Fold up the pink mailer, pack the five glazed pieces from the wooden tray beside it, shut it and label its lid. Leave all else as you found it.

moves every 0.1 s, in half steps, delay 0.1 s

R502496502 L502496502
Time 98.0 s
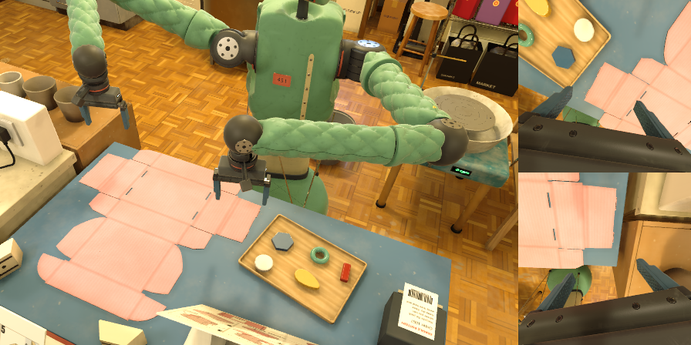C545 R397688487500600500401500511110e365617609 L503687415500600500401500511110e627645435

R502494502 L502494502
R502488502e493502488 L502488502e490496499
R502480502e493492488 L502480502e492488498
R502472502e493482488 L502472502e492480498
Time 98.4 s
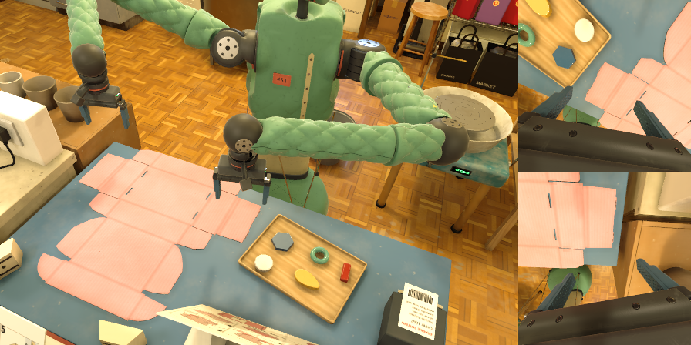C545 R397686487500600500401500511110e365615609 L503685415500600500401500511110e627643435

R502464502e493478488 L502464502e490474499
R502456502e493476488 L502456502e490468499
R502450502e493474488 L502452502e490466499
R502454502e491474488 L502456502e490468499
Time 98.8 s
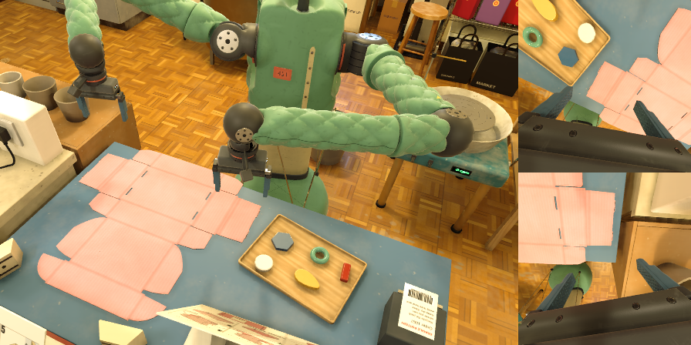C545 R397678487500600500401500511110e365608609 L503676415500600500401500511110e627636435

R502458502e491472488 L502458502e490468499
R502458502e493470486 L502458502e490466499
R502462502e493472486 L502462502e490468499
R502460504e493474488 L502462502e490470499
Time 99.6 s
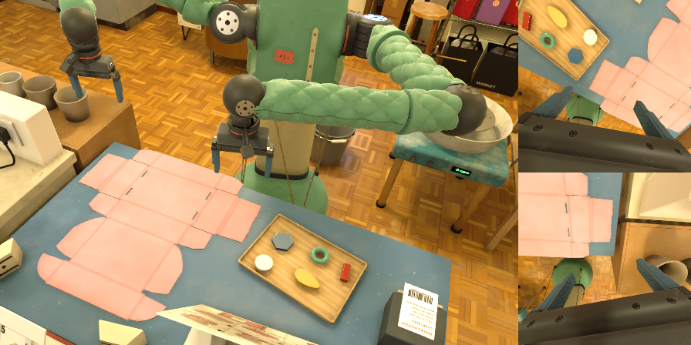C545 R397661487500600500401500511110e365591609 L503660415500600500401500511110e627619435

R502458504e493472486 L504458502e490468499
R502458502e491472486 L504460502e490468499
R502454502e491468486 L502454502e490462499
R502452502e493466486 L502452502e488460499
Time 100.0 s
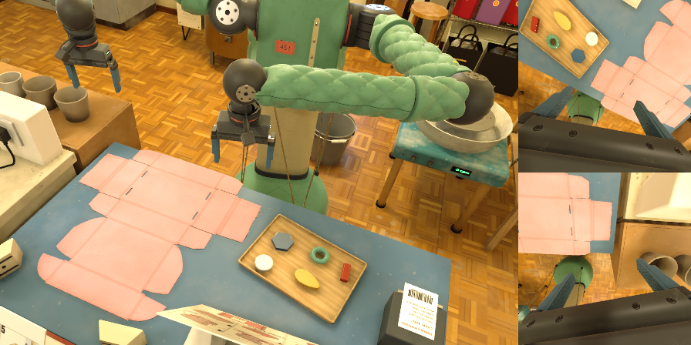C545 R397653487500600500401500511110e365582609 L503651415500600500401500511110e627611435

R502458502e493470486 L502456504e490466499
R502460502e491474486 L502460502e490470499
R502458502e491472486 L502460502e490468497
R502454502e491468486 L502456502e490464499
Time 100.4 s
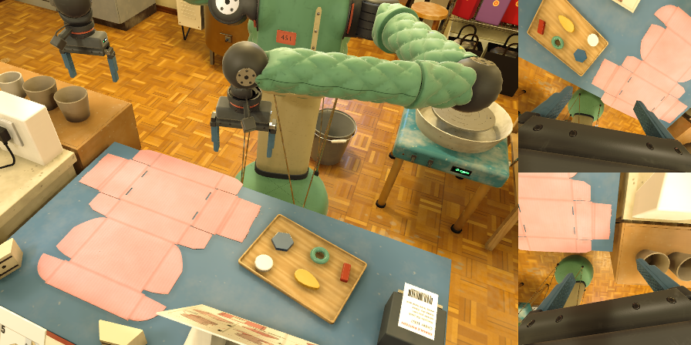C545 R397644487500600500401500511110e365574609 L503643415500600500401500511110e627602435

R502454504e491468486 L502454502e490462499
R502452504e491466486 L502452502e490460499
R504452504e493466486 L502452504e490460499
R504456502e493470484 L504458502e490466499
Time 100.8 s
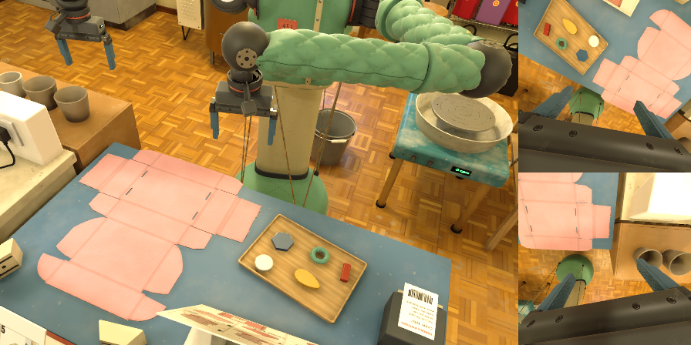C545 R397635488500600500401500511110e365564609 L503633415500600500401500511110e627592435

R502458502e491474484 L504458502e490468499
R502460502e491474484 L502460502e488468497
R502454502e491470486 L500454502e488462499
R502456504e491470486 L502456502e488466499
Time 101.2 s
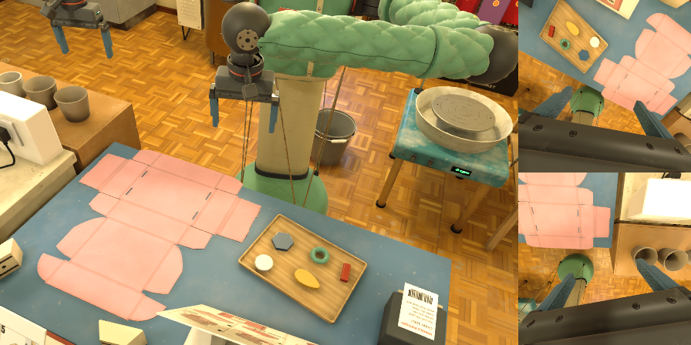C545 R397626487500600500401500511110e365556609 L503625415500600500401500511110e627584435

R502456504e491470486 L504456504e490466499
R502456502e491470484 L504458504e490464499
R502458502e491470484 L502458502e488464499
R502464502e491472484 L502464502e488470497
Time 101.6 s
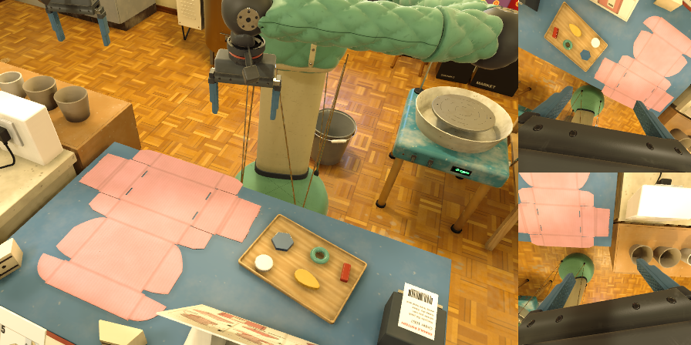C545 R397618487500600500401500511110e365547609 L503616415500600500401500511110e627575435

R504474502e491480482 L502476502e488478497
R504484502e489494487 L502484502
R502492504
hold
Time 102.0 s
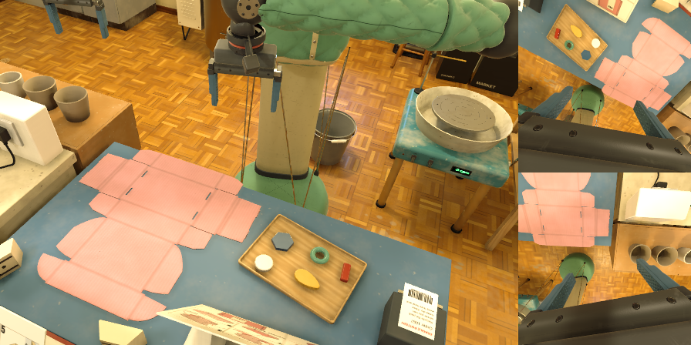C545 R397615487500600500401500511110e365543609 L503613415500600500401500511110e627571435

hold
hold
hold
R548506492497530474500 L469498558525476517500
R591516477495558448500 L434498612552452531500
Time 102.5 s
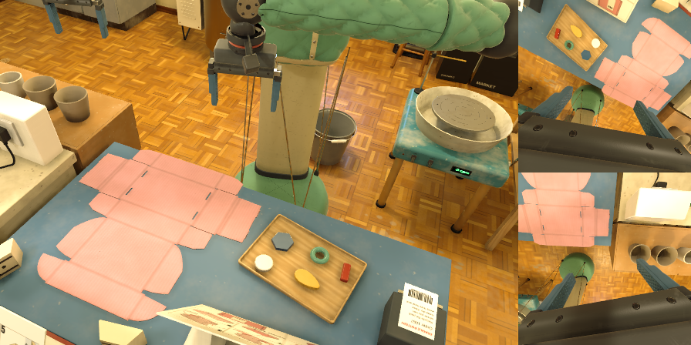C545 R404616486513599498404513525110e364544609 L498613423491599512400491498110e627574434

R601512469501570440500e475554477 L424492626566444531500
R590500467505572440500e483540481 L428476618569442524500
R584492464511574437500e483538487 L434462612573440518500
R576484460515574439492e485536483 L439450603575442512489
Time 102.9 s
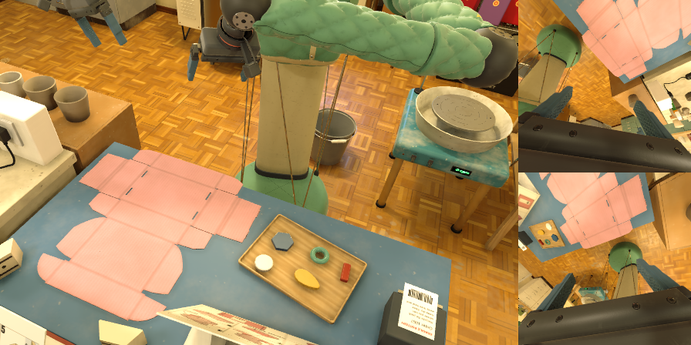C545 R422617478551585487444544570110e362551608 L482608447462580547414489451110e625591433

R566476453519572439500e483538479 L443442589576444506500e484562499
R555472445523570439491e483540475 L444438573578446500481e484556501
R545470436527570439500 L443434557580448498500e482550501
R535470432529566438491 L444438541578450494490e488550503
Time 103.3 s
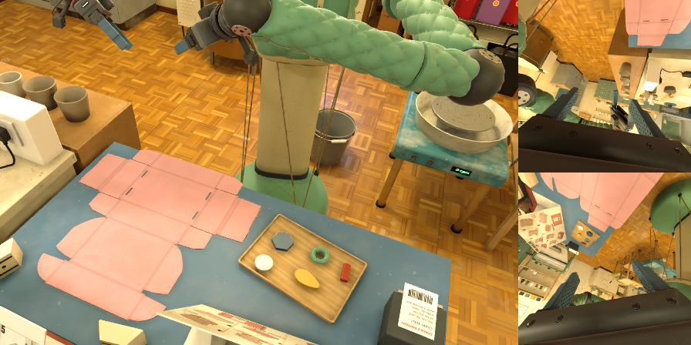C545 R432612468570565471499542591095e360556605 L470597459442552563436520426091e624601433

R522470427529566436500 L445440527580450492500e488542503
R510470423531564436490 L447446515580450490490e490532503
R506470416531562432500 L446456501581450488500e494526502
R499462410528560430488 L445464487579450488487
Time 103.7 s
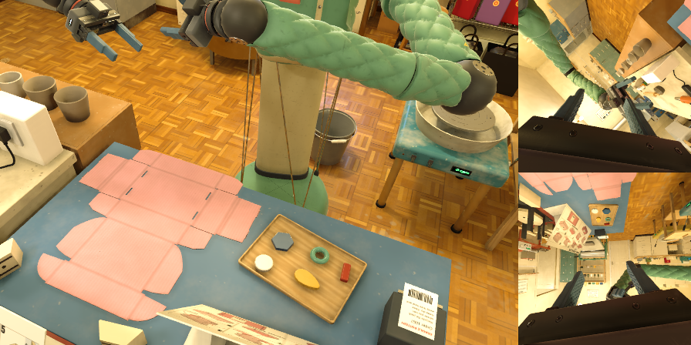C545 R435607451576540449553507584076e357564599 L458586462422520559467566433071e624606434

R489460402524558427500 L445482473577448486500
R479458399520556425489 L446498461577446486487
R469454405512550427500 L451516452569448486500
R464452416504546432488 L459530450561450487485
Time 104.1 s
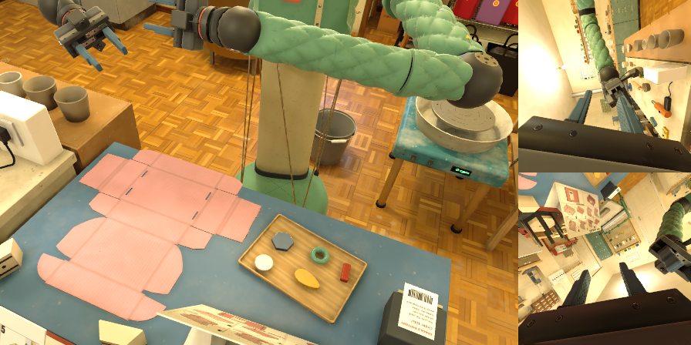C545 R430597427562508422572455552043e353581590 L445587452404502527496597477034e624597433

R460458428501542438500 L469536452555452487500
R459474444499536450500 L480540461544460490500
R455486450502534456500 L486544465540466490500
R447492451504536454489e514652457 L486548465538468490488
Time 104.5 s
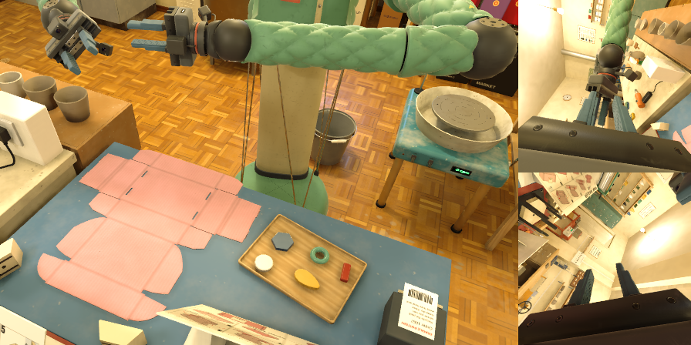C545 R422593413541492409562429534031e353604582 L440596443400504501505599511020e621579433

R435508447509542445500e523648449 L486566459547460488500
R419530440517550435489e537658434 L490592454563450483490
R413562446524554429500e549662431 L498610458571446480500
R418588456528554424491e557652431 L504620468575444480494
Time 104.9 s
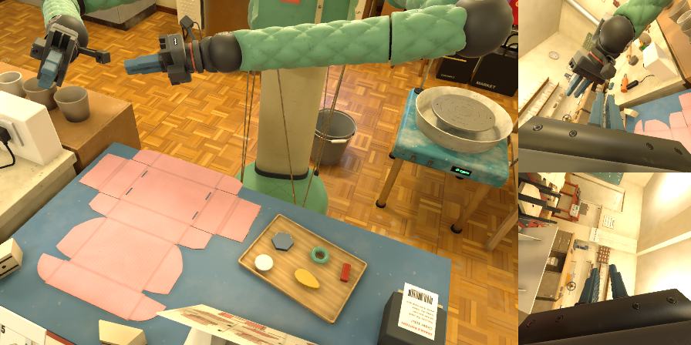C545 R406600402507494400534406508019e360635572 L438614435405519475504586551006e612568434

R435604473530550426500e561634437 L515622481573446480500
R447616487532550426500 L524624491573446480500
R460628502536550424500 L530626504575444480500
R477634515536548424497 L533624516573444480500
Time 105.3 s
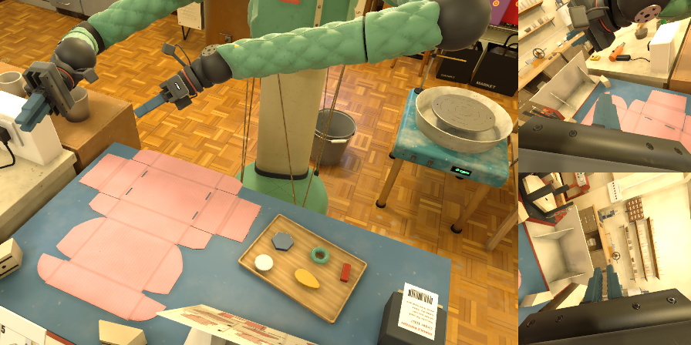C545 R393630399474529408470407479003e372659562 L443644432426553459480541589000e601569434

R491634528536550428500 L538620532569444480500e450544499
R506638540540552428495 L544618542569442478500e458550498
R523634551542552430500 L551612553567438475500e456550500
R537624560543552434500 L555602561563438473500e462556500
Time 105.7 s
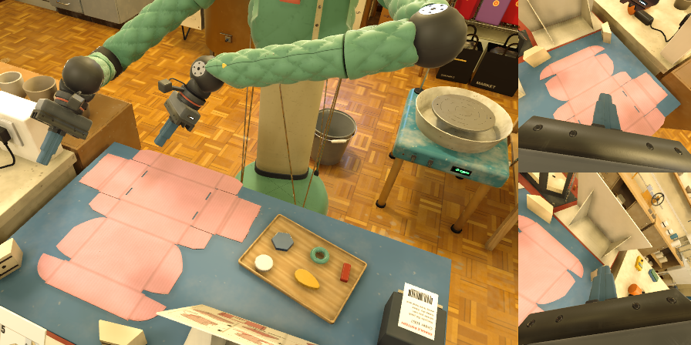C545 R395659407470569434421444477000e385676555 L452670442454582467443502582000e594579433

R552620573547556436500e543536472 L560596575560436469500e460562502
R562608583551556441500e566558461 L562584581556436465500e462564504
R573596596557558445500e544540466 L565576593552434459500e458566506
R500498500500500500500 L502498500500500500500e496508500 B500500500
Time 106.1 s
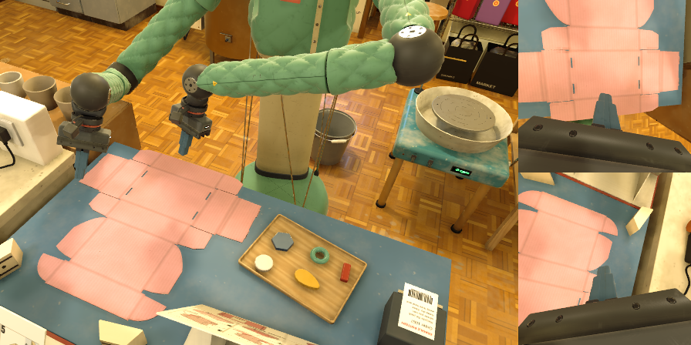C545 R402674420478587457405471490000e394685553 L463685458484598486414493551000e587591434

Le512488497 B501500501
R496512496504502500500 L488478471e504490500 B501500499
hold
hold
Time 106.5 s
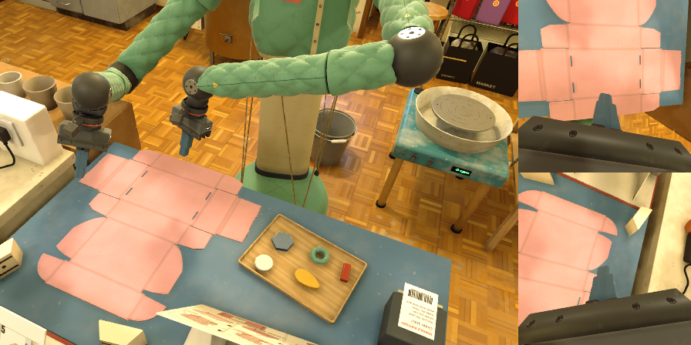C545 R401675419477588458405471490000e393684552 L461682452476595481421492560000e589588433

R500500500500500500500
R500498500e488488501
Re478478503
Re474474503
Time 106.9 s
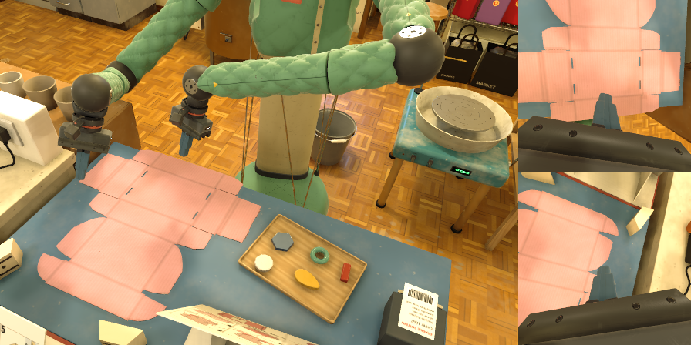C545 R401676418477588458405471490000e391682552 L460683451476595481421492560000e589589433

R504490508
hold
hold
hold
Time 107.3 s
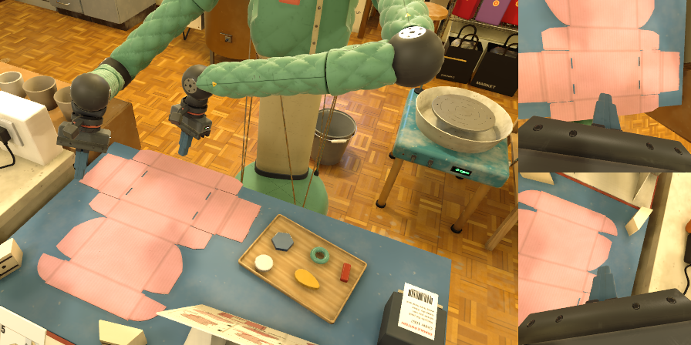C545 R401675419477588458405471490000e389680553 L461682452475595480421492561000e590588433

R502498500
R500492500 L500494500
R500478502e502482494 L500478502e494490500
R502460504e504466494 L502460504e494472500
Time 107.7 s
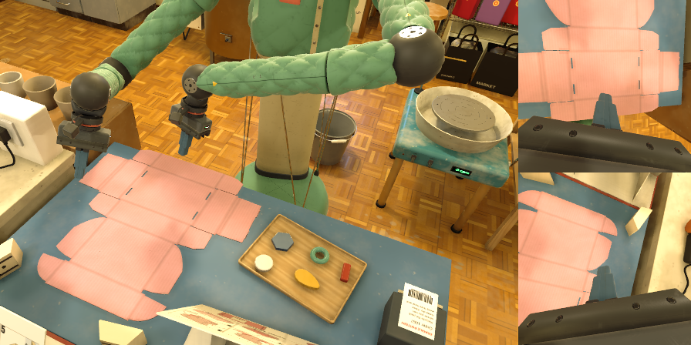C545 R401672419477588458405471490000e389679553 L460680452475595481421492561000e589587433

R504448504e504458494 L504450504e494462500
R504454504e504460492 L504456504e494468500
R502464502e504464494 L502464502e492474500
R502480500e506480494 L502480500
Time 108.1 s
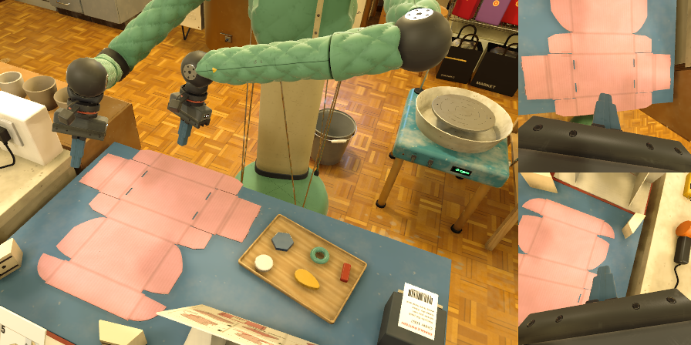C545 R401664419477588458405471490000e389670553 L460672452475595480421492561000e589578433

hold
R502498502
hold
hold
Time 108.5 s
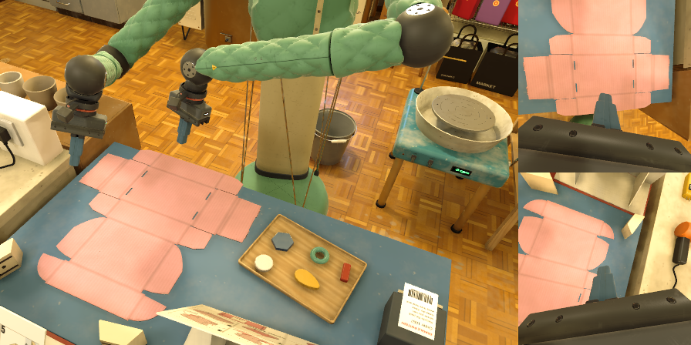C545 R401664419477588458405471490000e389669553 L460671452475595481421492561000e589577433

L502496504
R504494502
R508496498
R514496493500498498500e499496484
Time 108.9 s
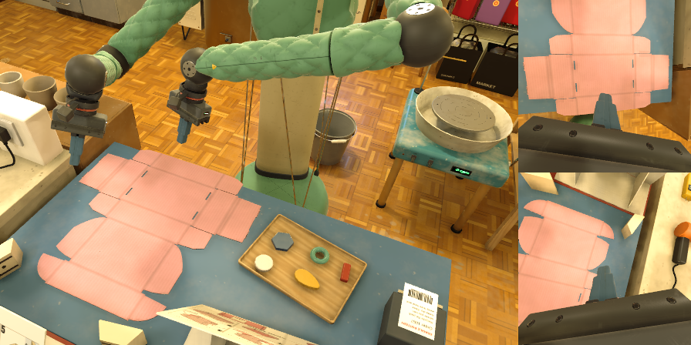C545 R402664419477588458405471490000e389669553 L460671452475595481421492561000e589577433

R520496491e495490482
R525494489500498496500e495488478
R533494486502496496500e497486474
R539494484502494494500e494482470
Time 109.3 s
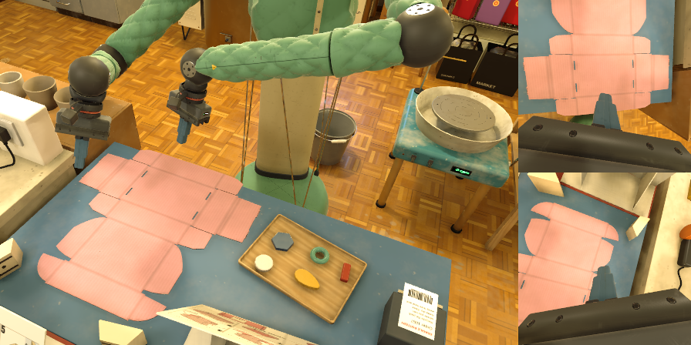C545 R408664415481589458404474487000e387666550 L460671452475595481421492561000e589577433

R543496482502494494500e492480468
R547496482504496494500e492476464
R551498481504496492500e492472462
R553498481504496492500e488468463
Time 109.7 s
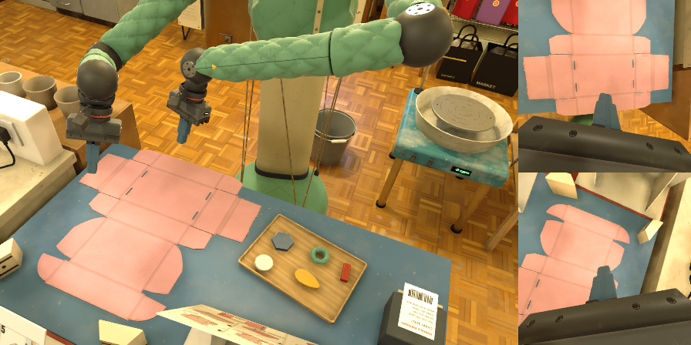C545 R418664411487591460404479484000e385661544 L460671452475595481421492561000e589577433

R555500483506496492500e488466461
R555500487508496492500e488464459
R554502491508496492500e488460461
R550504493510498491500e486458463
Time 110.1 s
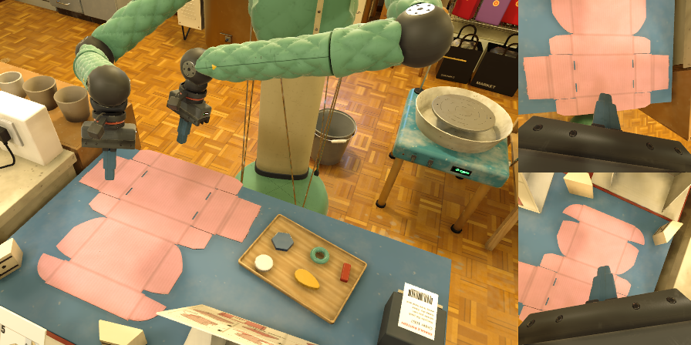C545 R427665408492593464403484481000e381652537 L460671452475595481421492561000e589577433

R546506498511500489500e486454463
R542508502512502491500e486454467
R536510506514502491500e486452469
R532512508514504491500e486450469
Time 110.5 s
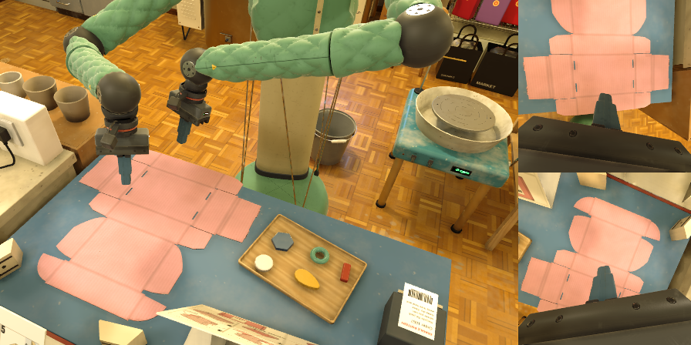C545 R436668408497596473402492481000e378641531 L460671452475595481421492561000e589577433

R525514513516506493500e486448471
R519514517516508493500e487448475
R511514521518510493500e487446479
R503514524518512495500e487450483
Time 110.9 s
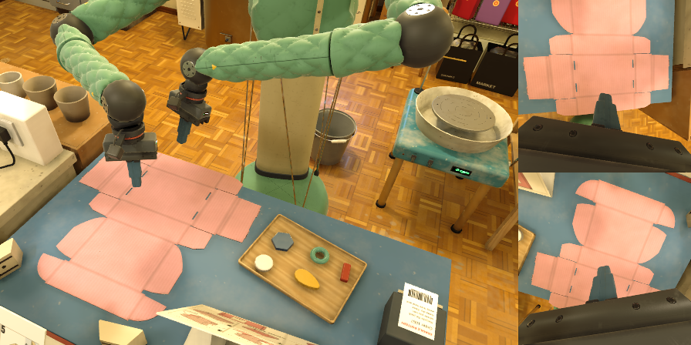C545 R440672411501599485401498486000e373629527 L460671452475595481421492561000e589577433

R499514524518514495500e489452483
R493514526516516495500e489454487
R489512529516518497500e489452489
R484510531516518497500e489452491
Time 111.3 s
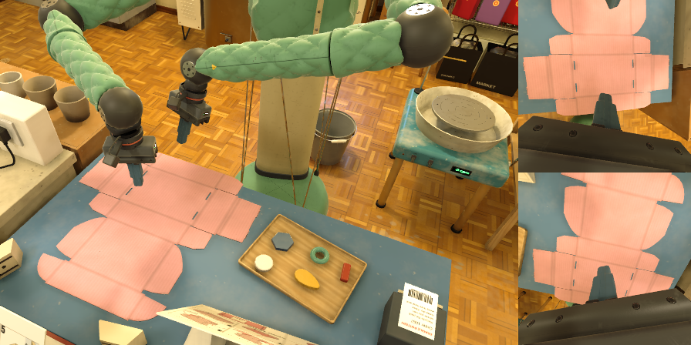C545 R438676417502600497400502498000e370617525 L460671452475595481421492561000e589577433

R482510531516518497500e492458492
R480510531516518497500e492462496
R476508531516518499500e494464494
R475506529514518499500e494466496
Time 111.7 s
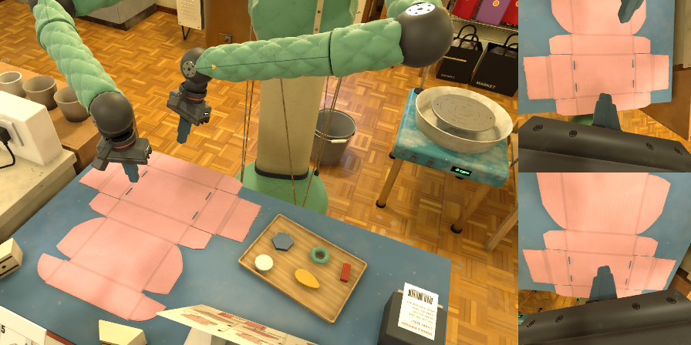C545 R433679423504600508401503512000e367607526 L460671452475595481421492561000e589577433

R477506527512520499500e496470496
R477504527512518499500e496472498
R479504527512516499500e496478500
R481502523510516499500e498482498
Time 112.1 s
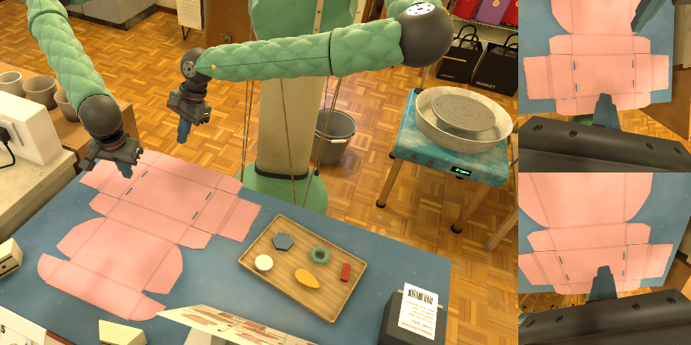C545 R428681428506598517403502525000e365600528 L460671452475595481421492561000e589577433

R481500521508514500500e500486496
R485500519506512500500e500488496
R489500517506510500500e502488492
R491498512504508500500
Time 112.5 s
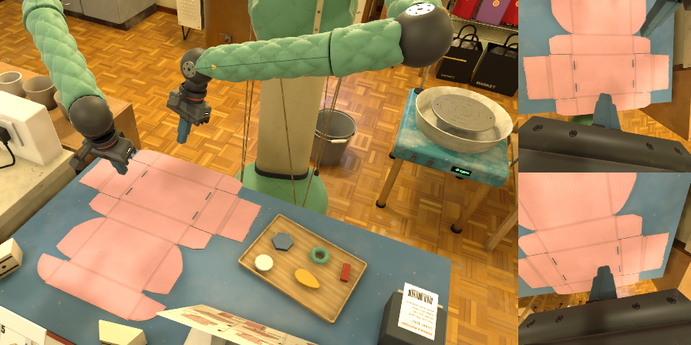C545 R423681432508597521406500535000e363596530 L460671452475595481421492561000e589577433

R494496508504506500500
R498500508
R500498504
hold
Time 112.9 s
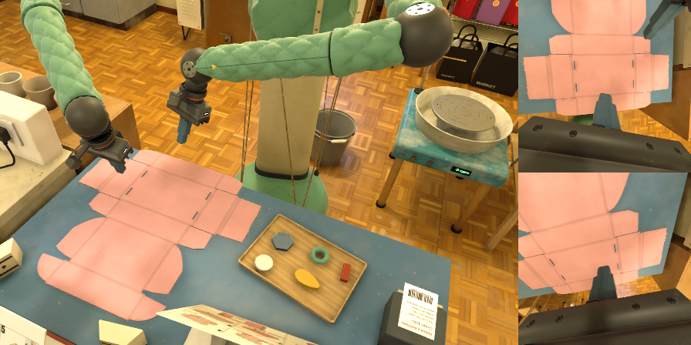C545 R422682433509597523407500537000e363595531 L460671452475595481421492561000e589577433

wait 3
R504496502
R504494504
R504492504
hold
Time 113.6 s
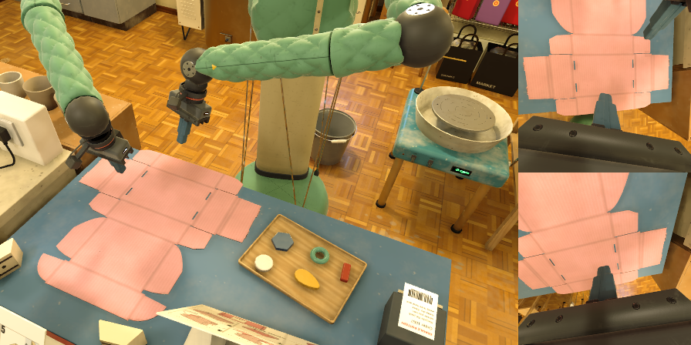C545 R423681433509597523407500537000e363595531 L460671452475595481421492561000e589577433

hold
R504504502 L502502506
R516542509e511516477 L497530522504494496500
R531580514e515530473 L492560540509488489500
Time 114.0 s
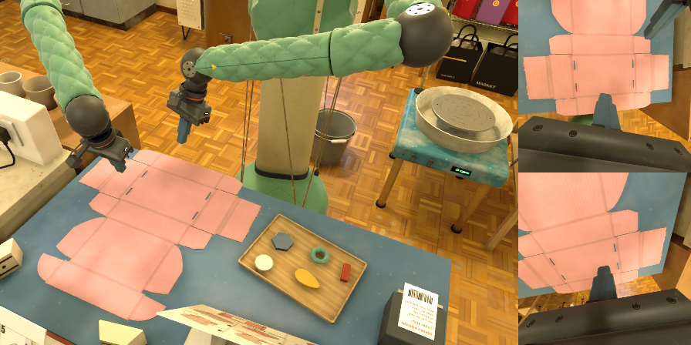C545 R423683433509597523407500537000e363596530 L460672453476595481421492560000e588578434

R533594516e517542473 L487576551513486487500
R529584515e517538473 L487576551513486487500
R523562513 L491576551511486489500
R521542511498500500500 L491572551511486489500
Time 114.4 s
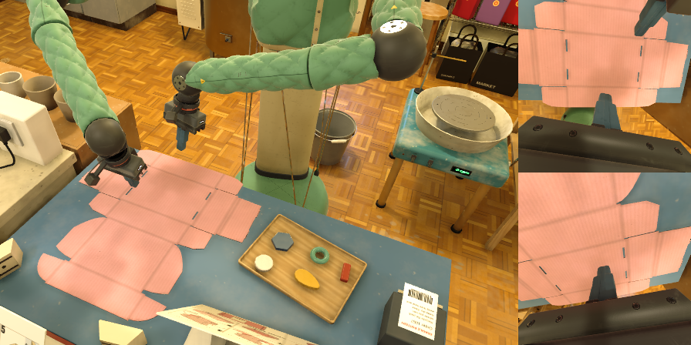C545 R429702436509597523407500537000e366603526 L457689463486598488414494551000e577591436

R512520507 L492566548511488487500e451558521
L494558542511488487500
L494546534511486489500
L497532526509486489500
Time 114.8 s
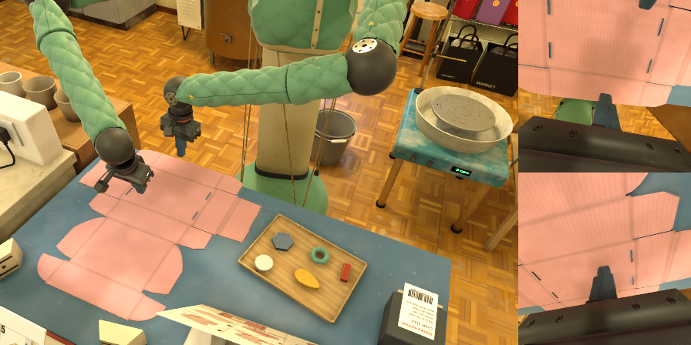C545 R431706437509597522407500537000e366604526 L455703472496600496409498542000e568602440

L501516514506492494500
hold
hold
L502496504500500500500
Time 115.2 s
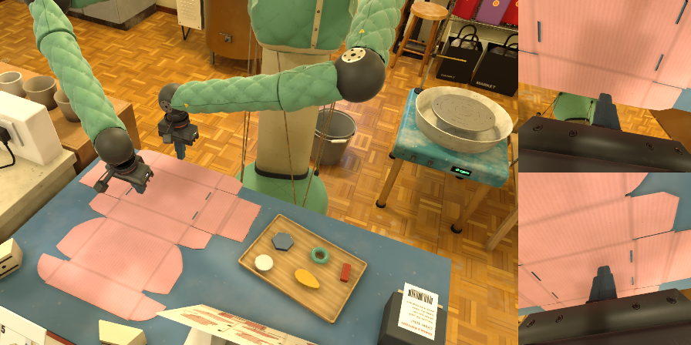C545 R431707437509597522407500537000e366604526 L454707474500600500407500537000e567604441

R502498502500500500540 L502498506500500500540
R502510502500500500540 L505502520500498500500
R502522500500500500540 L508508536
R502528500500500500540 L510512546500496500500e484516509
